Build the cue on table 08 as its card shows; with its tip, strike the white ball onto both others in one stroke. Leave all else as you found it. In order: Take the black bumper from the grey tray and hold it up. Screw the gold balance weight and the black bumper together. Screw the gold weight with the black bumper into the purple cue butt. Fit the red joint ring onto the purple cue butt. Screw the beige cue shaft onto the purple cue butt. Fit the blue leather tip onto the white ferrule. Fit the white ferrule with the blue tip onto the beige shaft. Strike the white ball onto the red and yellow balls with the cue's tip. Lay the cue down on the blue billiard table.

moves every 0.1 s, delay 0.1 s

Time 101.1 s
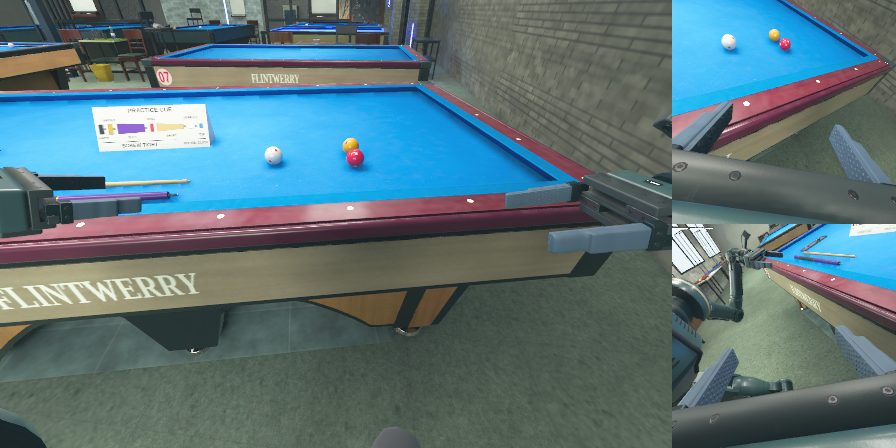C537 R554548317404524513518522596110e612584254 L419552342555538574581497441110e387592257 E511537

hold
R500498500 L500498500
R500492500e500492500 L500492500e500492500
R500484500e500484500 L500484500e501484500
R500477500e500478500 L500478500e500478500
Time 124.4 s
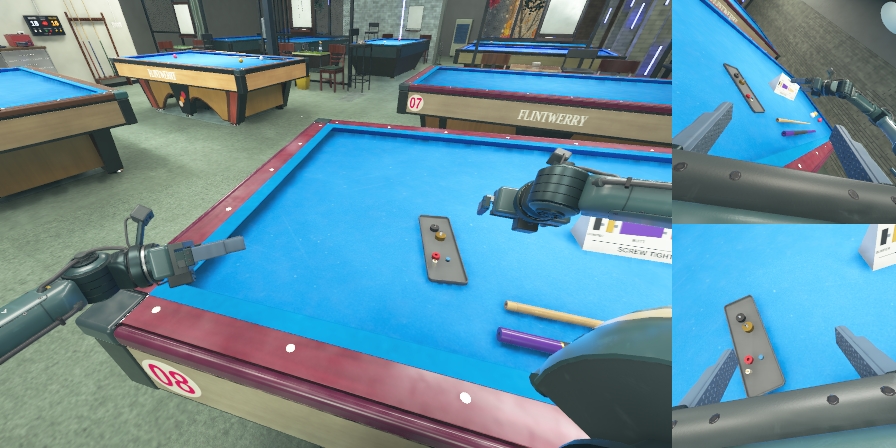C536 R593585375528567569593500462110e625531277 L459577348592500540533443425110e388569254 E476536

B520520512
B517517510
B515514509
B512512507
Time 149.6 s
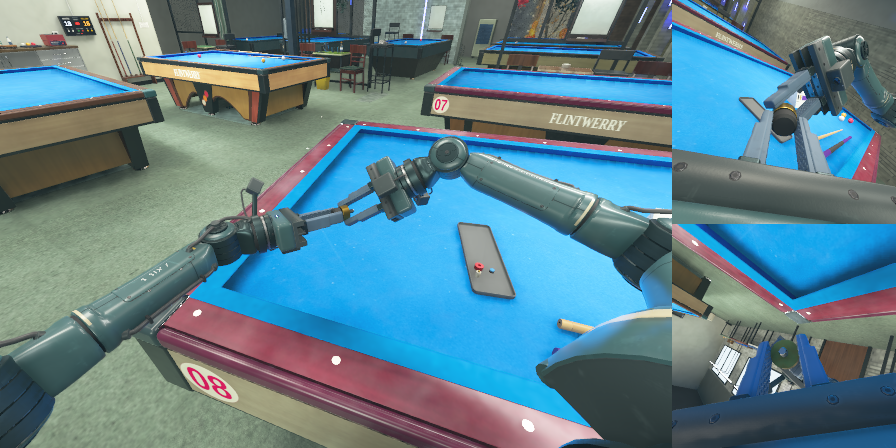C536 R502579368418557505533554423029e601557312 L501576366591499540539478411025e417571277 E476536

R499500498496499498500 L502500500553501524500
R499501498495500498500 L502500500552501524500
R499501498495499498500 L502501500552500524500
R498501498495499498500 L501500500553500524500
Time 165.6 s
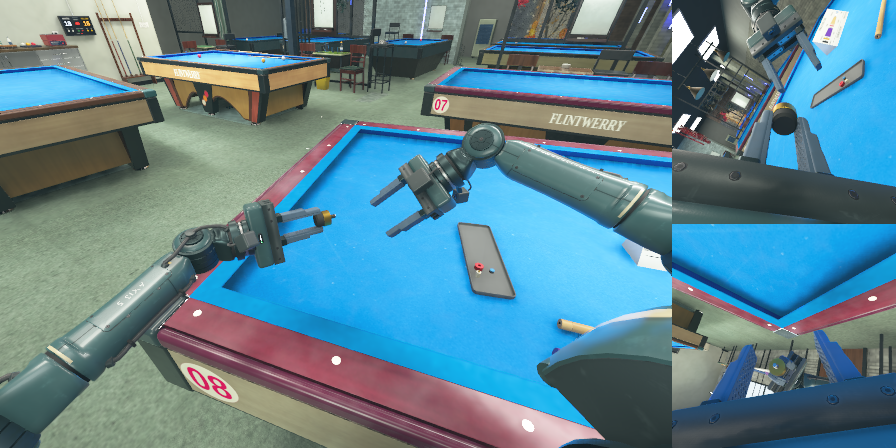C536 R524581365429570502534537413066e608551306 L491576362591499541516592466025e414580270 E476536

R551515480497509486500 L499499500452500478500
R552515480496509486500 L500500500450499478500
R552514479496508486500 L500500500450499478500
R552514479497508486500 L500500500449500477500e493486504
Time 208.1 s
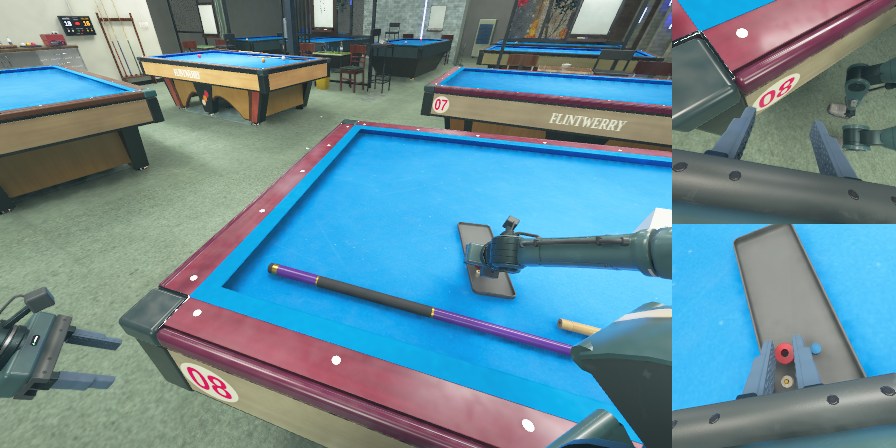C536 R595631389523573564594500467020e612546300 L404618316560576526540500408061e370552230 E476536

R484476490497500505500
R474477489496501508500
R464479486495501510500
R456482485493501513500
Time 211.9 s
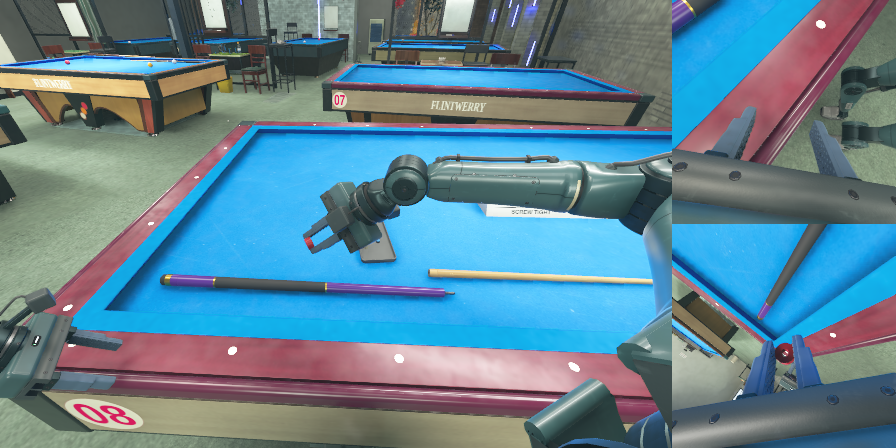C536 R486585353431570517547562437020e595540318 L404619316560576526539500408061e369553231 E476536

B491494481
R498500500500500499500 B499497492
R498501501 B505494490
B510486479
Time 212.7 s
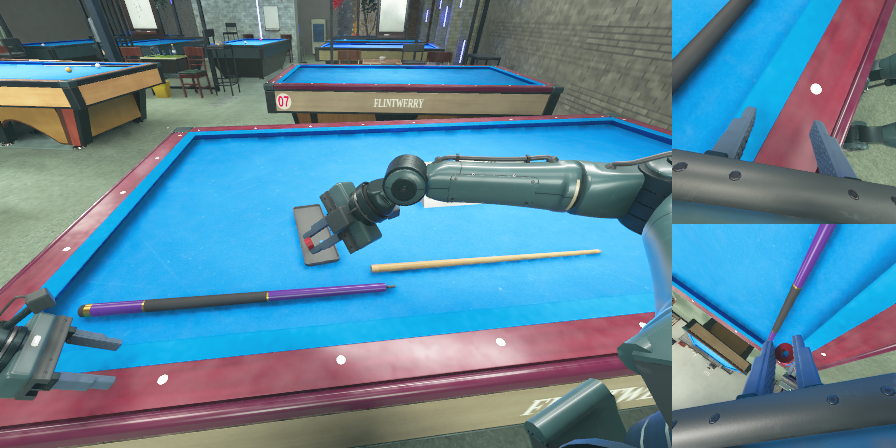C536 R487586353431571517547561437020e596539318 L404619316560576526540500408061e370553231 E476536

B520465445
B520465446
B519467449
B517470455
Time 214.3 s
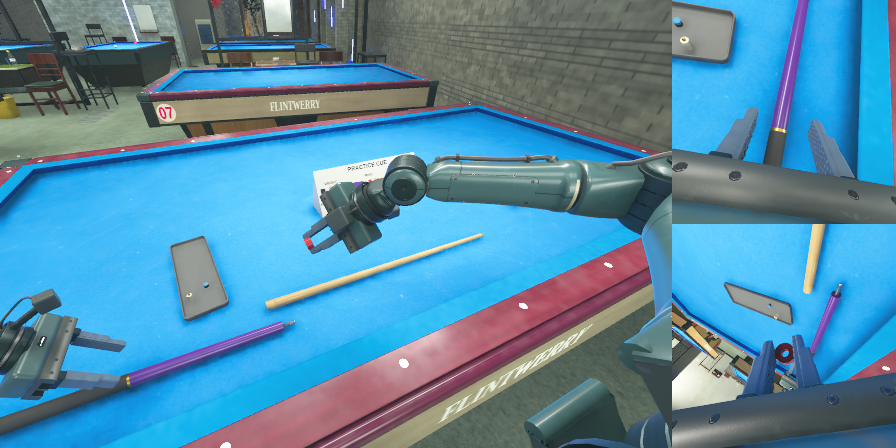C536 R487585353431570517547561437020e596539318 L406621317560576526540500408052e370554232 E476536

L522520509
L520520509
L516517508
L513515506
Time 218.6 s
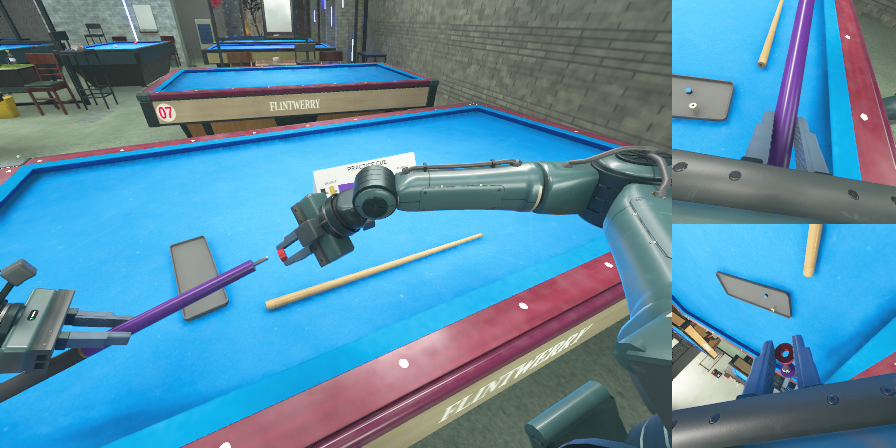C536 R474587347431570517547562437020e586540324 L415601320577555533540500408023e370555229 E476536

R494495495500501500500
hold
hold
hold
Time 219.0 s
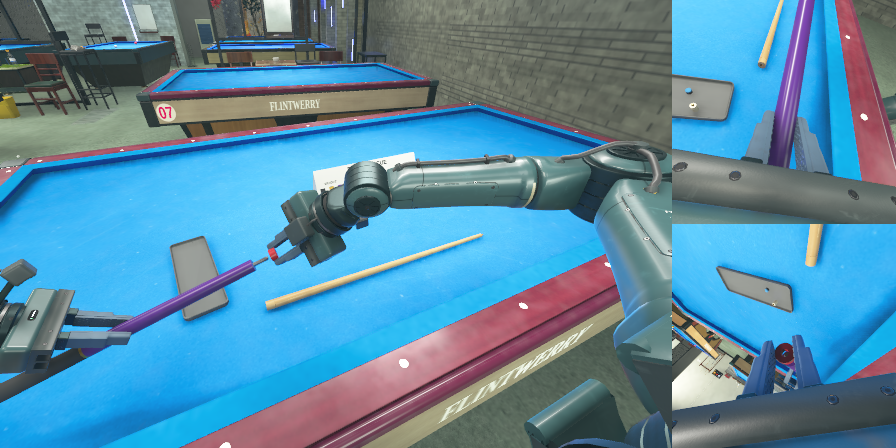C536 R471585345431570518547562437020e584539325 L415601320577555533540500408023e370555229 E476536

R499501499
R498501499
R496501498
R495502498
R496502498
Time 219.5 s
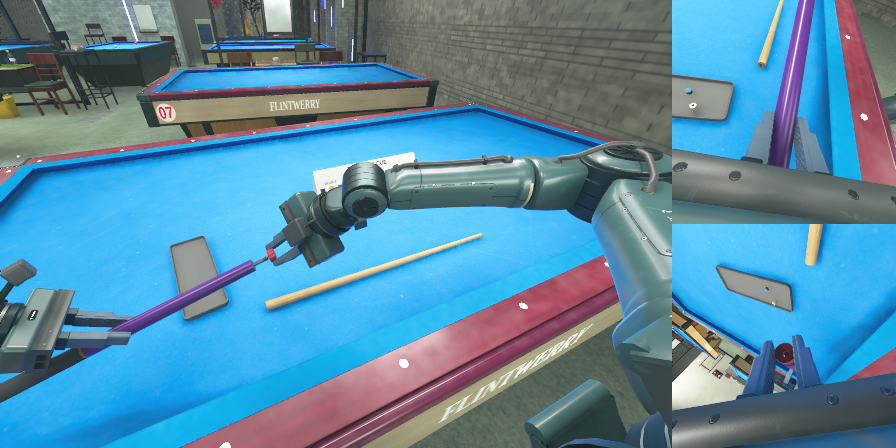C536 R470585345431570518547562436020e583539326 L415601320577555533540500408023e370555229 E476536

R497501498
hold
hold
R500500500
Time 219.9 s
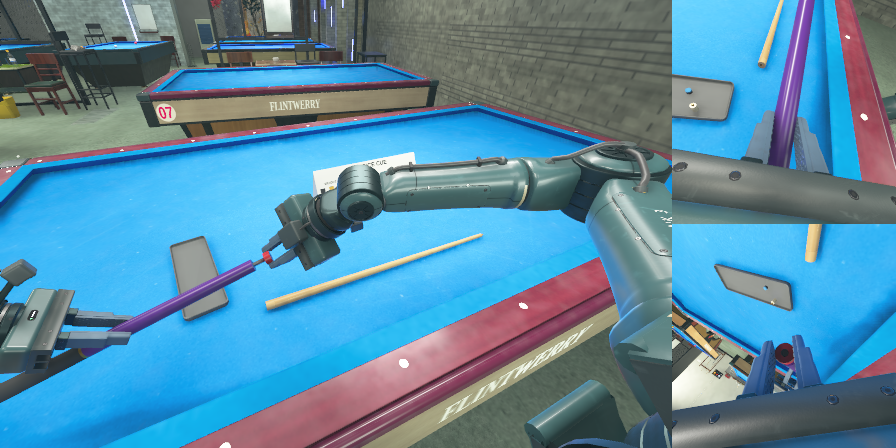C536 R469586344431570518547562437020e582540326 L415601320577555533540500408023e370555229 E476536

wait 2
R499500499
R497501499e495497502
R494502498
R492502497
R492503496
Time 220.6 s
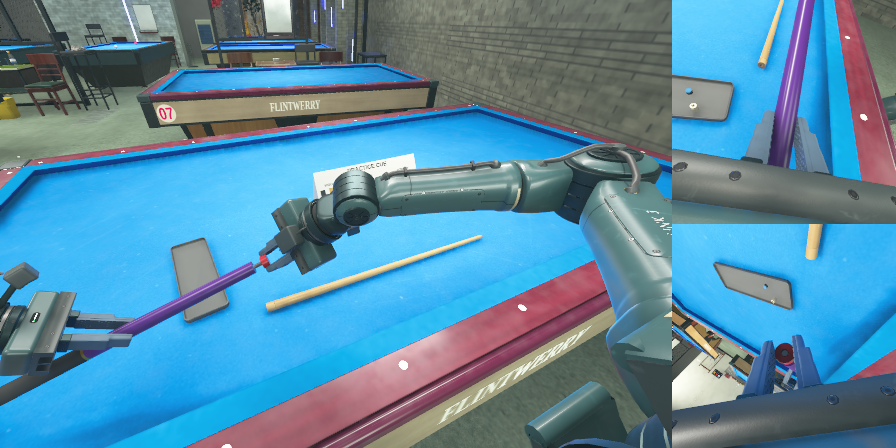C536 R467588343431570518547562437020e581540327 L415603320577555533540500408023e370555229 E476536

R492502496
R494502497
R496501498500500500530
hold
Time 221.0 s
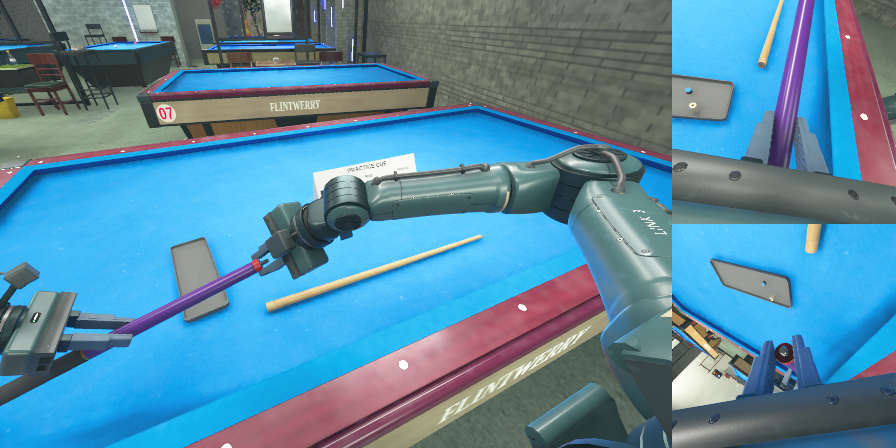C536 R464589342431570518547562437020e578541328 L415603320577555533540500408023e370555229 E476536

hold
R500500500
hold
hold
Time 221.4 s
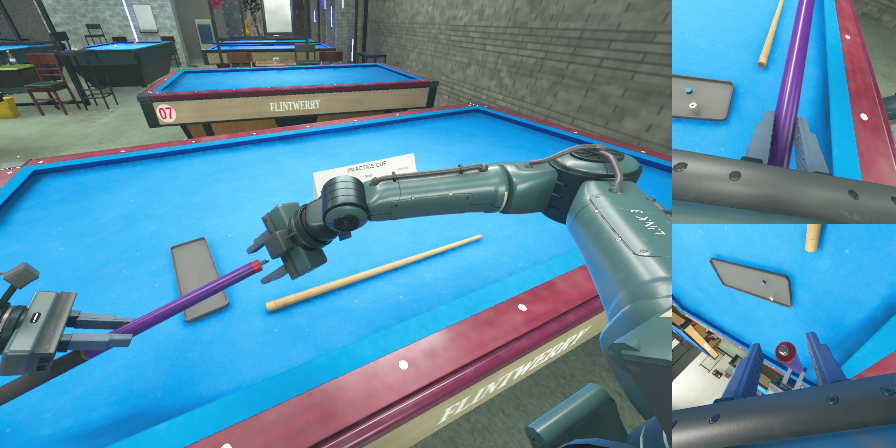C536 R464589342431570518547562437050e577541328 L415603320577555533540500408023e370555229 E476536

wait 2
R501500500
R505498501
R511495503
R518493506499500500500
R523495509497500499500
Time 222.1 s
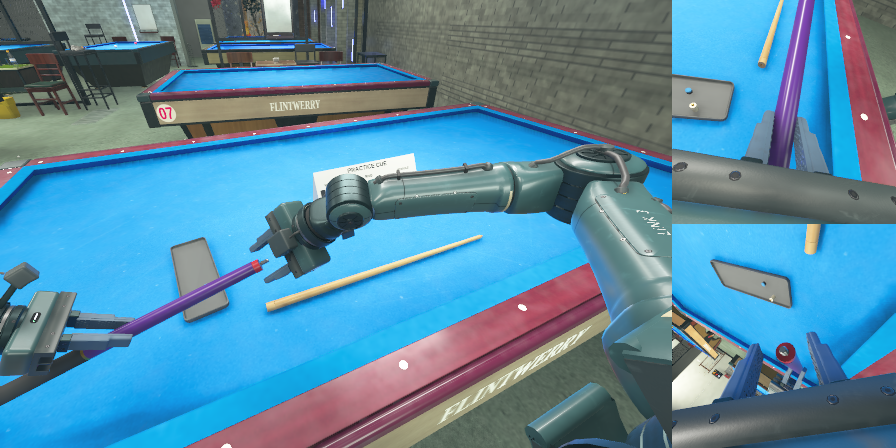C536 R466588342431570518547562436050e579541327 L415603320577555533540500408023e370555229 E476536

R522504513493501499500
R518514516489502498500
R514526518485503498500
R511533520483503497500
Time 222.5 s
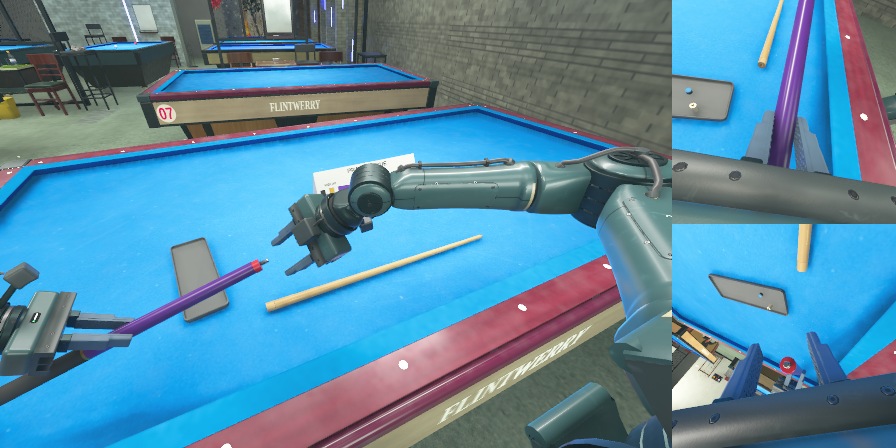C536 R475589348433573512547554430050e585541325 L415603320577555533540500408023e370555229 E476536

R509536521482503497500
R508535521481503497500
R508536521481503497500
R508536521482503497500e478518507
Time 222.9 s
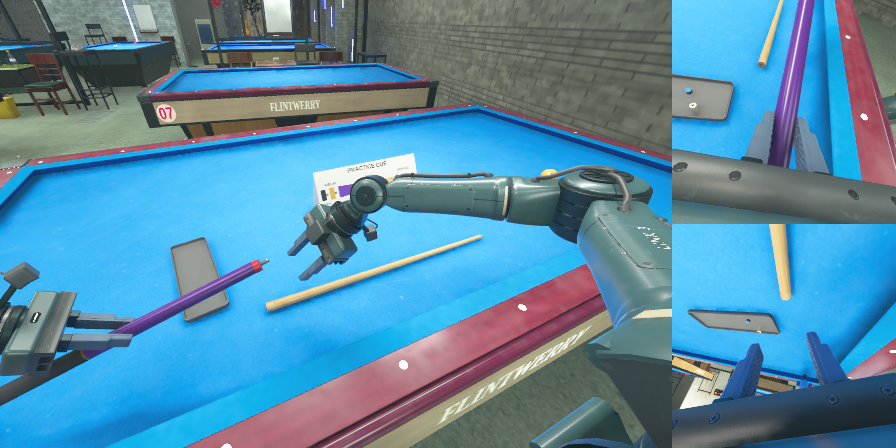C536 R479604356436577495545532416050e581548326 L415603320577555533540500408023e370555229 E476536

R508534520482503497500
R508530519484503497500
R506523514488503498500
R504515510492502499500
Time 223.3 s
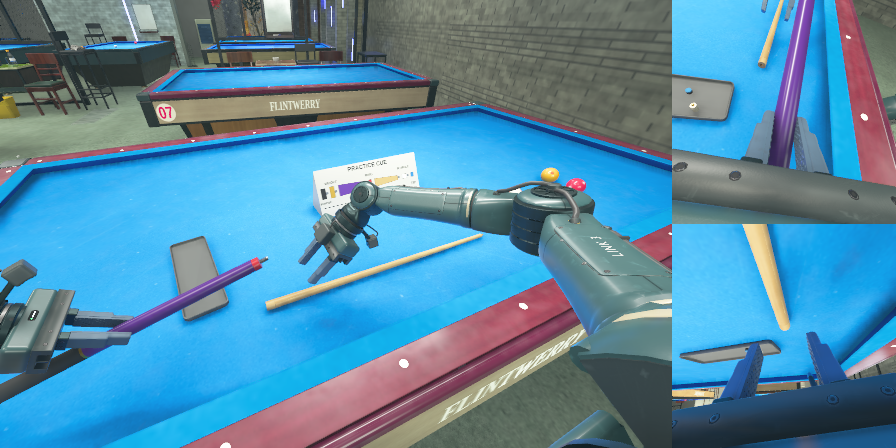C536 R482617364439575477543506410050e571556329 L415602320577555533540500408023e370555229 E476536

R502507505496501499500
hold
hold
hold
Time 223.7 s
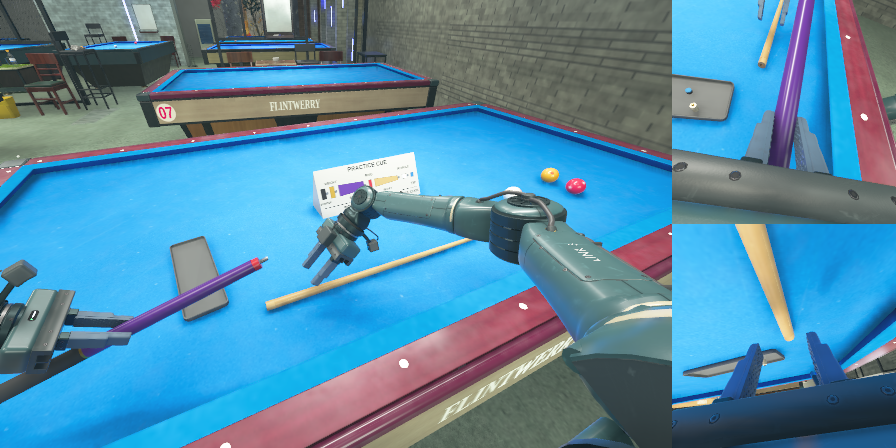C536 R483621367439574472541499409050e566559329 L415602320577555533540500408023e370555229 E476536

R496505499501500500485
R492511496
R487518493
R484523492
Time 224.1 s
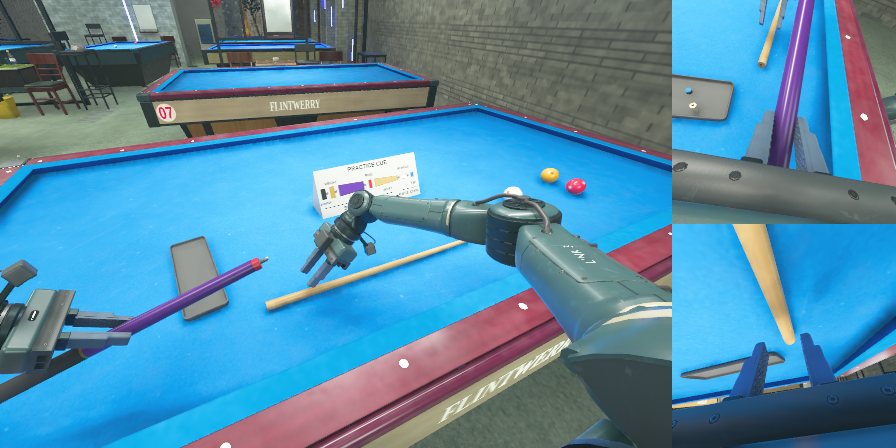C536 R481624366439575472541500409035e565560329 L415602320577555533540500408023e370555229 E476536

R484523492
R487519494500501500500e488507500
R491515496
R493512496
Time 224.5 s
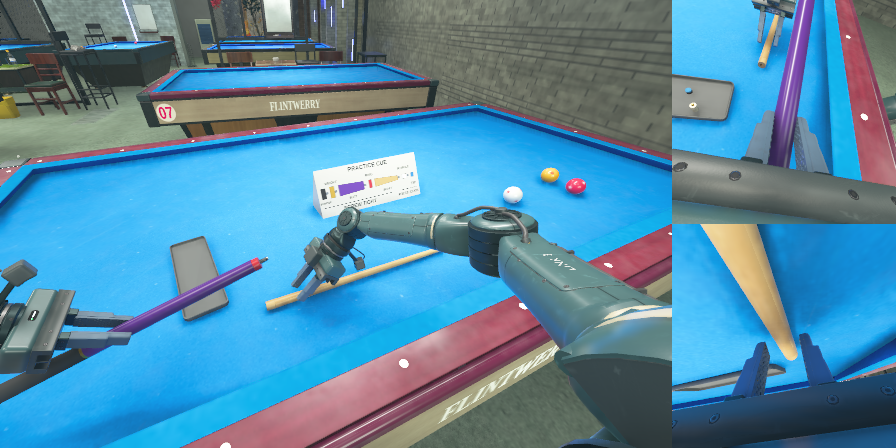C536 R475633363439574473540499409035e560564329 L415602320577555533540500408023e370555229 E476536

R496509498
R497506499
R498503499
hold
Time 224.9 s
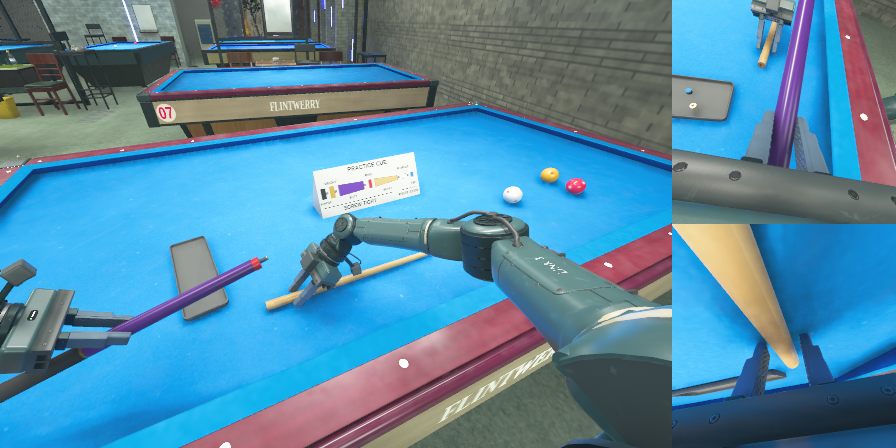C536 R473636362439574473540500408035e557566329 L415601320577555533540500408023e370555229 E476536

hold
R499501499500500500465
R499500499
hold
hold
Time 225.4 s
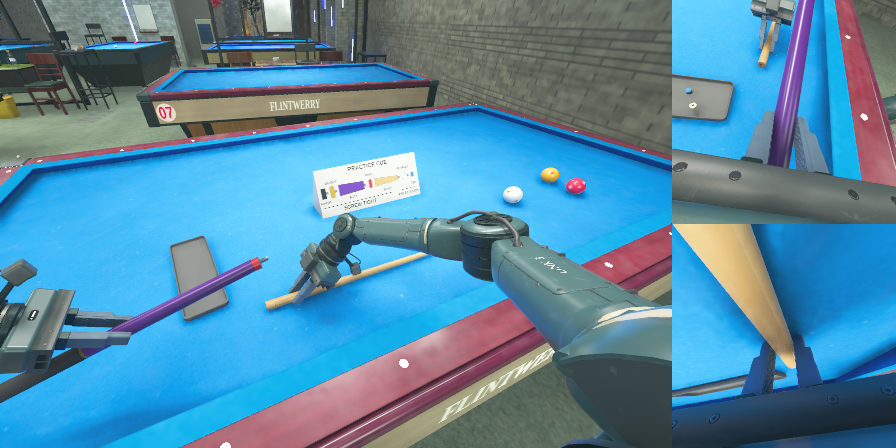C536 R473636362439574473540499408020e557566329 L415601320577555533540500408023e370555229 E476536

hold
R500499500
R501494501
R503487501
R506478502501500500500
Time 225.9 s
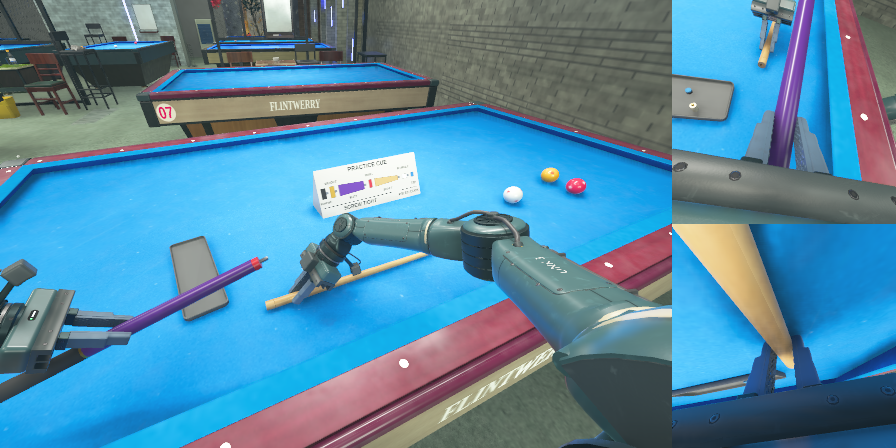C536 R473635362439574473540499408019e558566329 L415601320577555533540500408023e370555229 E476536

R508472502502499500500
R509469502505499500500
R510470500508499500500e523478501
R511471499513498501500e528477498
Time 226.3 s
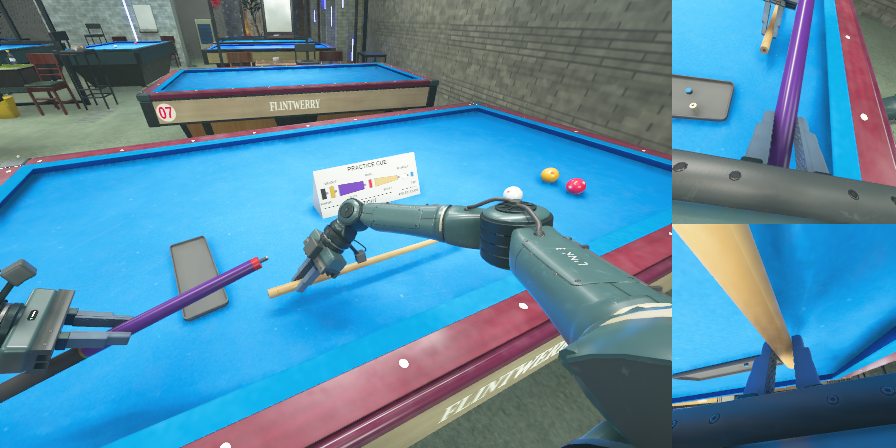C536 R476625363439575475541503409019e565560329 L415601320577555533540500408023e370555229 E476536

R511472497516498502500e531480495
R511474496517498503500e531481493
R511474496518497503500
R511473496519497503500
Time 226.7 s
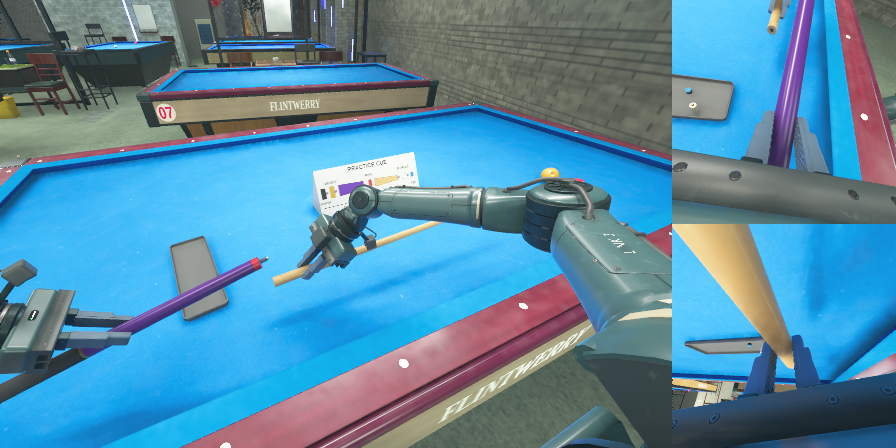C536 R481613362437577490542524413019e577551327 L415602320577555533540500408023e370555229 E476536

R511473496520497503500
R511473495519497503500
R512473495519498502500
R512473495519498502500
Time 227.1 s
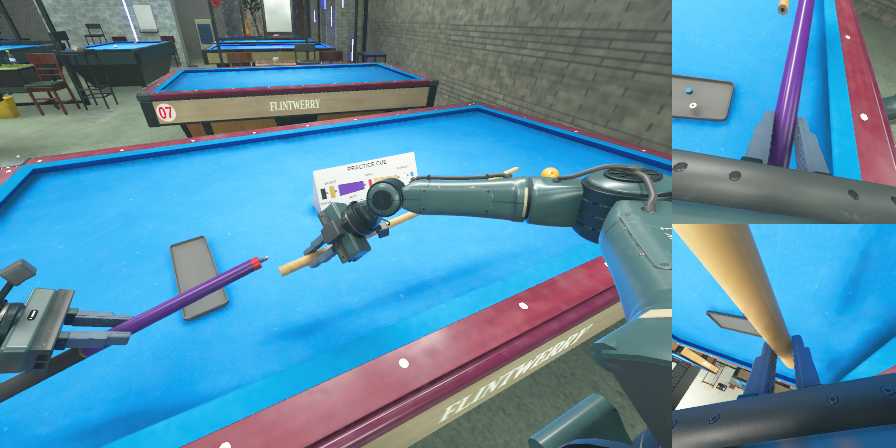C536 R485601360433574509544549425019e589545322 L415601320577555533540500408023e370555229 E476536

R511473495519497503500
R510473496519497503500
R509474496518498503500
R504480495514498502500
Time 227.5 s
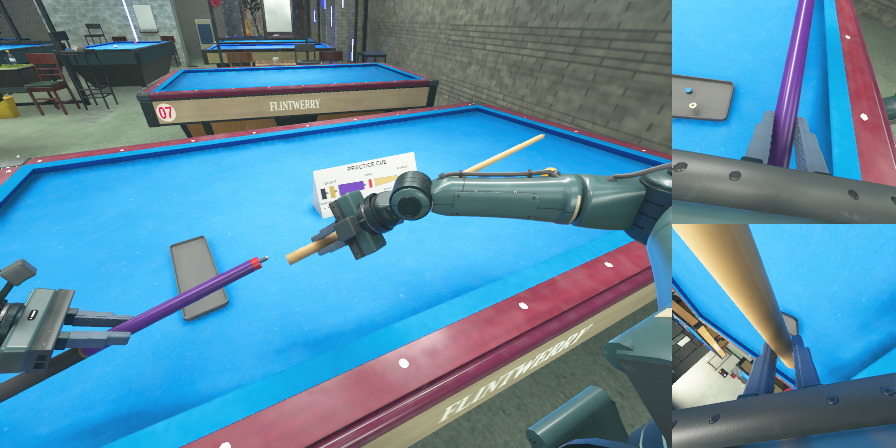C536 R491588358429565529544572446019e600542314 L415601320577555533540500408023e370555229 E476536

R497488494510499501500
R493496494
R492501495
R494502497
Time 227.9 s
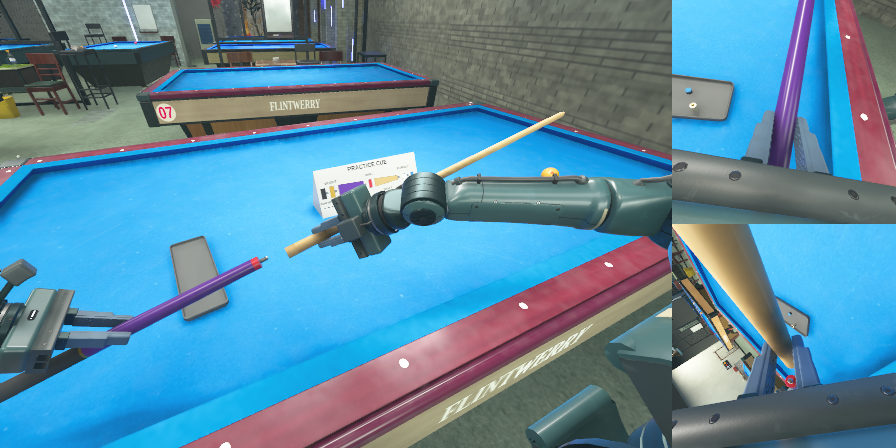C536 R490584356428560535543578455019e601542313 L415601320577555533540500408023e370555229 E476536

R498501499501499499500
R500500500
hold
hold
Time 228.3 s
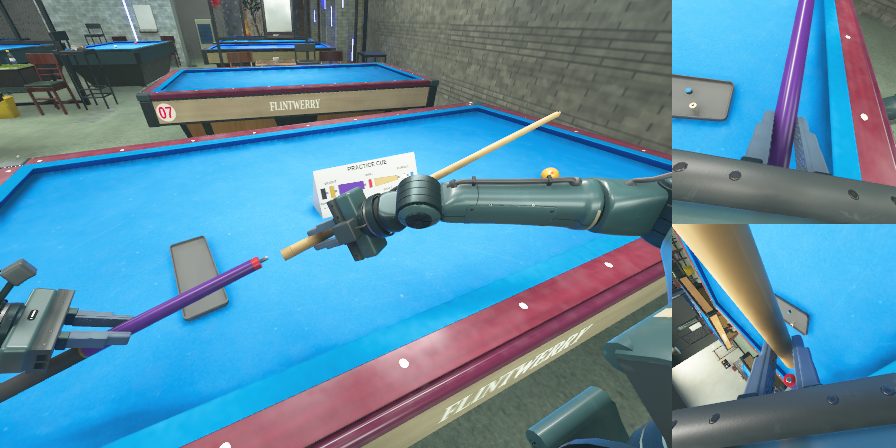C536 R488584355428560535544578456019e600542314 L415601320577555533540500408023e370555229 E476536

hold
Re500509499
Re501517498
R501501500e502519497
Re500515498
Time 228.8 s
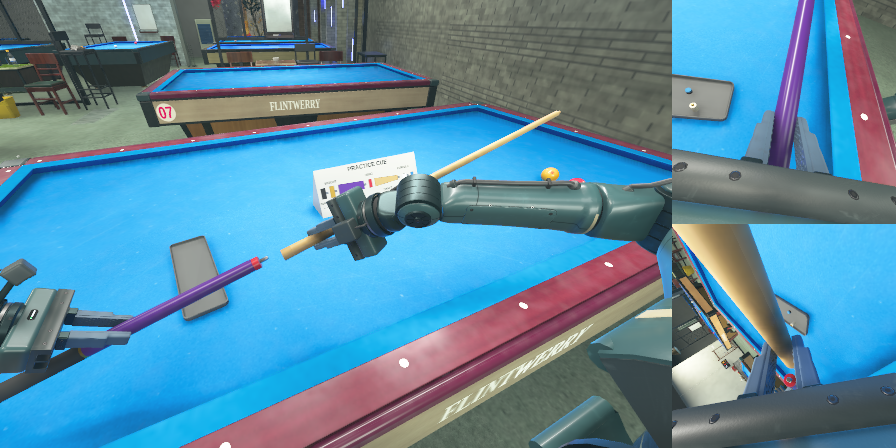C536 R488584355428560535544578456019e600546314 L415601320577555533540500408023e370555229 E476536

Re500515498
Re498518498
Re499519497
Re498518497
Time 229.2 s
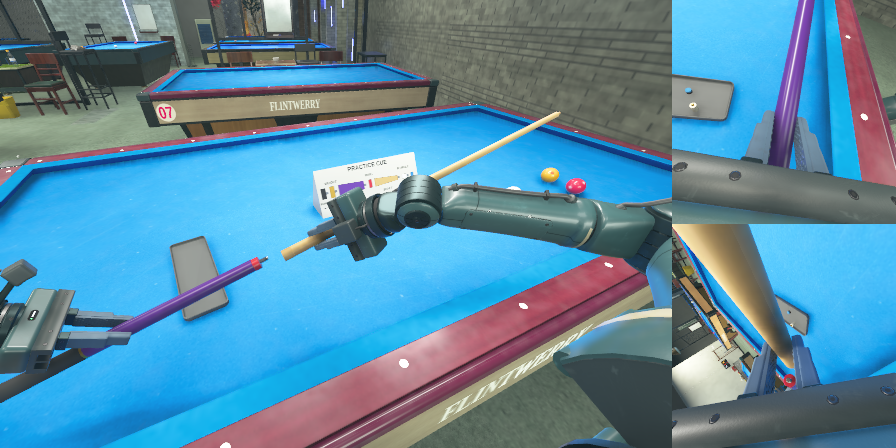C536 R488584355428560535544578456019e600553313 L415601320577555533540500408023e370555229 E476536

Re497518497
Re496520497
Re496518497
hold
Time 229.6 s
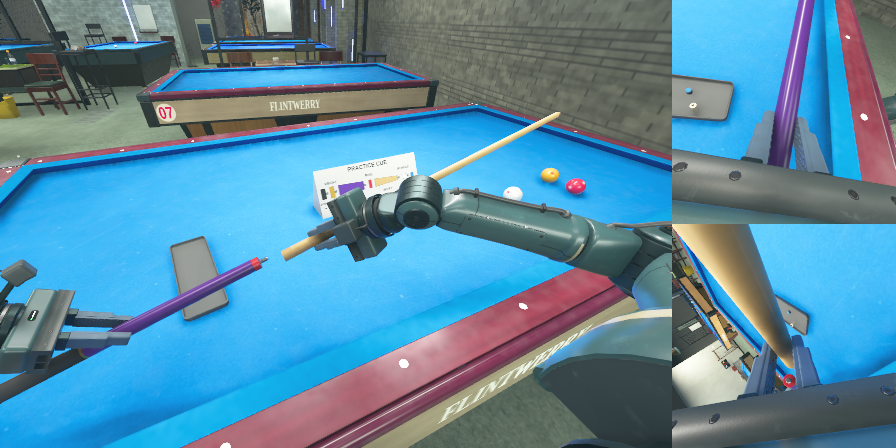C536 R488585355428560535543579456019e599561311 L415602320577555533540500408023e370555229 E476536

hold
hold
R499499498
R498497497
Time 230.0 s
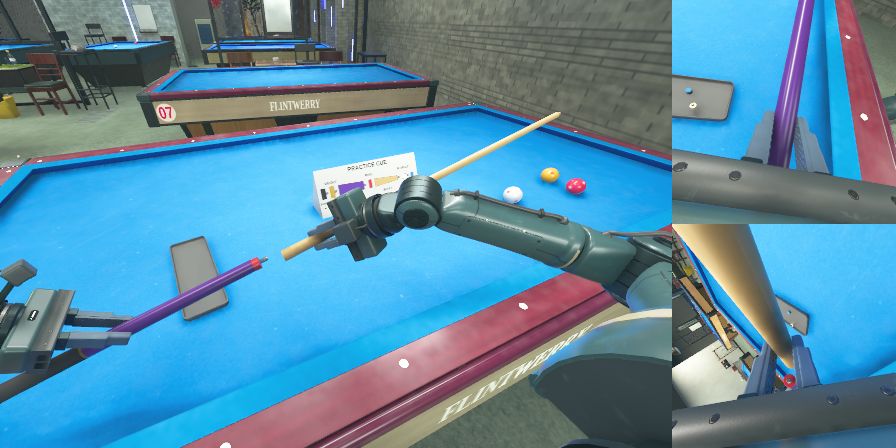C536 R488584355428559535543579456019e599563311 L415602320577555533540500408023e370555229 E476536

R496495494
R494493492
R493492491500499500500
R493492492
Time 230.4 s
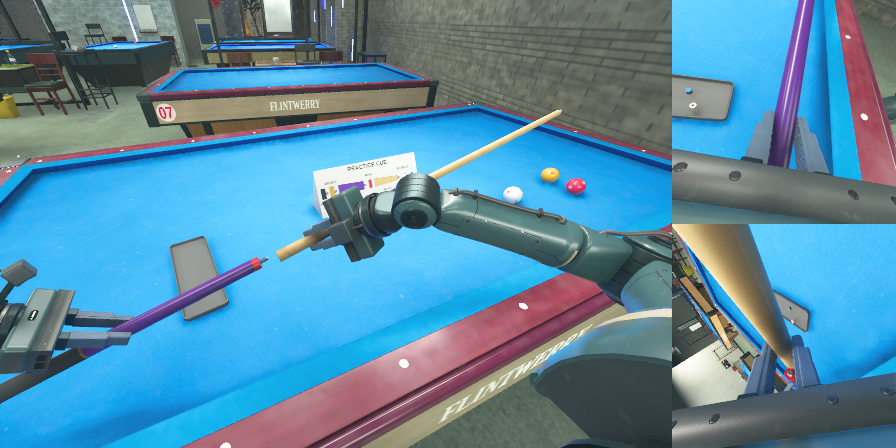C536 R486582352427559535543579456019e598563312 L415602320577555533540500408023e370555229 E476536

R495495494
R497497496
R499498498
hold
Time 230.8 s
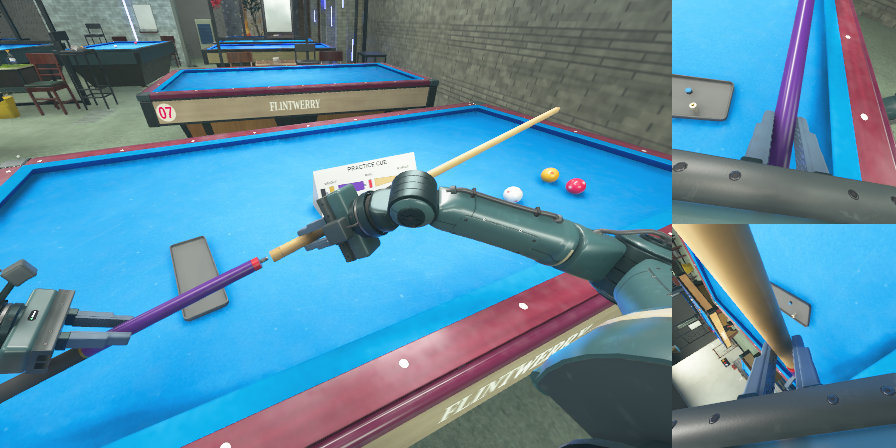C536 R484580350427559534543579456019e596564313 L415602320577555533540500408023e370555229 E476536

hold
hold
R498500499
R497501498
R496501498
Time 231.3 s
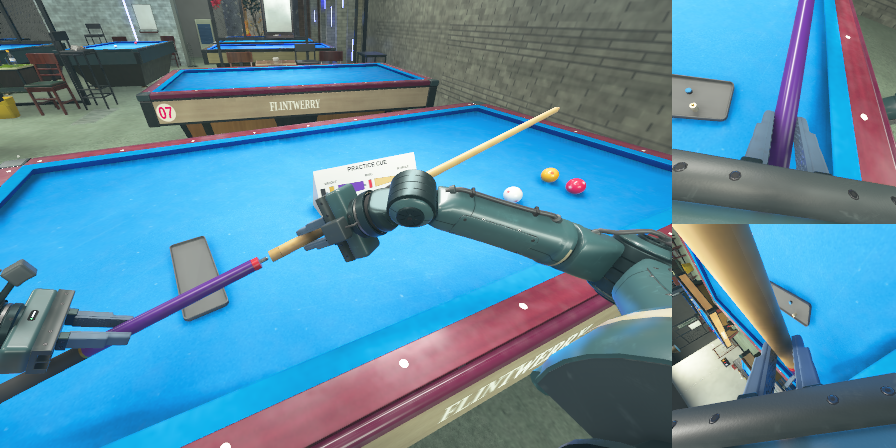C536 R484580350427559534543579456019e596564313 L415602320577555533540500408023e370555229 E476536

R496501498
R496501498
R497501498
hold
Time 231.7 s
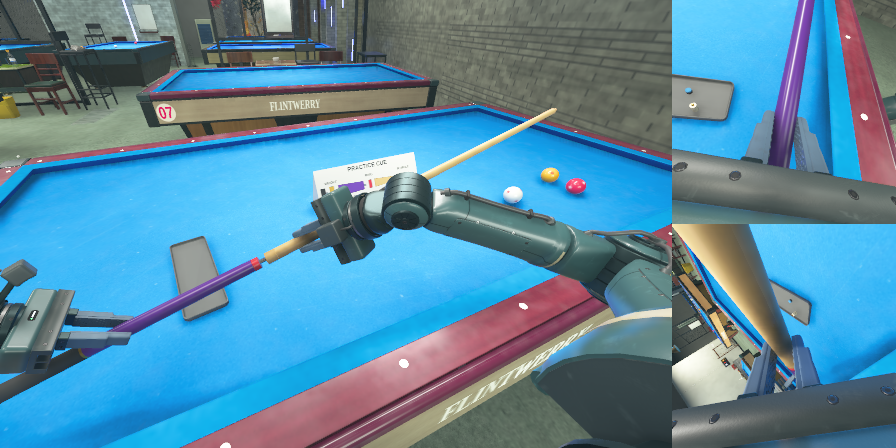C536 R482581349427559534543579456019e594565314 L415602320577555533540500408023e370555229 E476536

hold
R500500500
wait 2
R498500499
R497501498
R496501498
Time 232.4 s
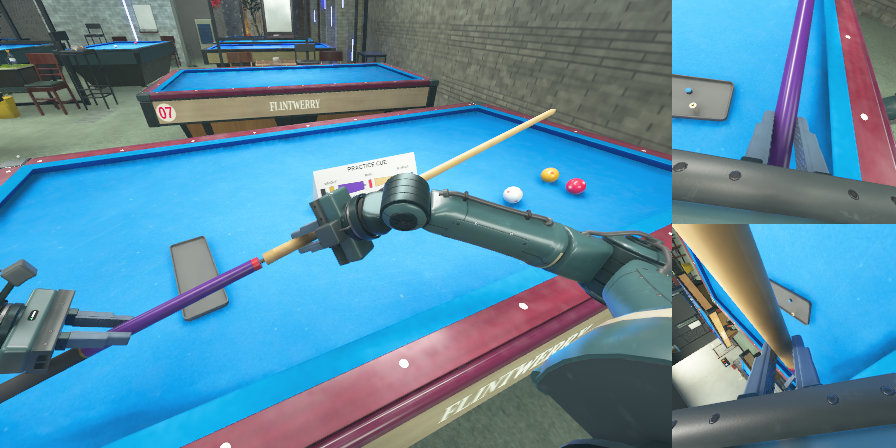C536 R481581349427559534543579456019e594565314 L415602320577555533540500408023e370555229 E476536

R496501498499500499500 L500499500501500501500
R498501499493501496500 L500499500505499503500
R499501499487503494500 L501499500510497505500
R499501498484504492500 L501499500513496506500
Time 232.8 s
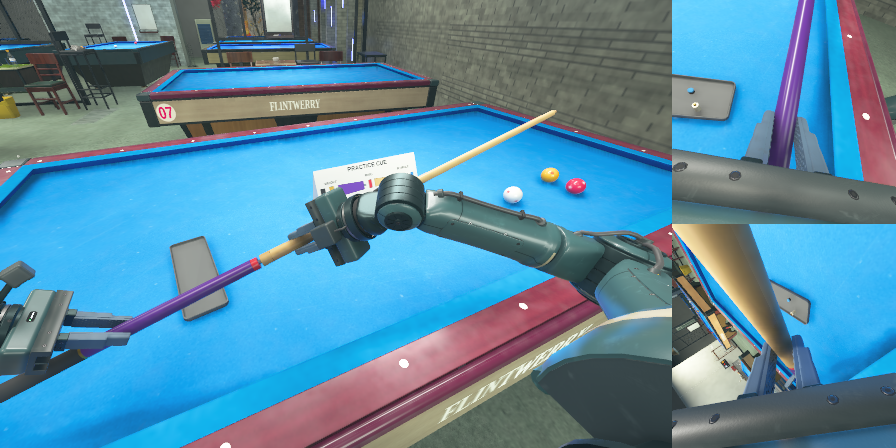C536 R480581349428562533544576452019e592566316 L415602320575555536541503409023e369555228 E476536

R499501498484505492500 L500499501513497506500
R499501498484505492500 L500499501513497506500
R499501498484505492500 L501499501513497506500
R500500498484504492500 L501498501513496506500
